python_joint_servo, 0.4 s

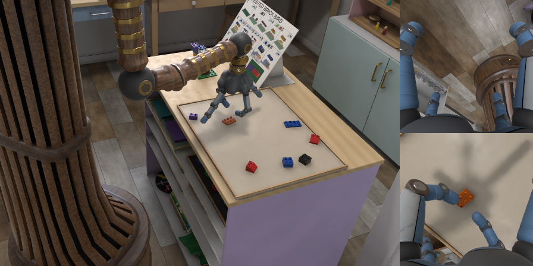R joints -26 -11 51 105 9 -97 90, 421 -468 834, 0 0 -100, -40 -92 0, 42, tips 0 -31 163, 146 0 157, 0 30 163, -143 0 160. L joints -32 24 105 68 -26 -64 85, 429 492 641, 0 0 -100, 85 -53 0, 195, tips 0 110 179, 110 0 179, 0 -110 179, -110 0 179. Torso joints 571. Base. Camera -848 -930 1787, 71 33 -62, 46 -89 5
right.servo_j([-0.462, -0.194, 0.899, 1.824, 0.152, -1.698, 1.575])
right.gripper.move(0.042)
right.move_thumb(0.000, -0.031, 0.163)
right.move_index(0.146, 0.000, 0.157)
right.move_middle(0.000, 0.030, 0.163)
right.move_ring(-0.143, 0.000, 0.160)
left.servo_j([-0.554, 0.418, 1.831, 1.195, -0.449, -1.123, 1.487])
left.gripper.move(0.195)
left.move_thumb(0.000, 0.110, 0.179)
left.move_index(0.110, 0.000, 0.179)
left.move_middle(0.000, -0.110, 0.179)
left.move_ring(-0.110, 0.000, 0.179)
torso.move(0.571)
base.move(0.000, 0.000, 0.000)

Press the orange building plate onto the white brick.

right.servo_j([-0.457, -0.191, 0.893, 1.776, 0.148, -1.652, 1.568])
right.move_index(0.147, 0.000, 0.157)
right.move_ring(-0.147, 0.000, 0.156)
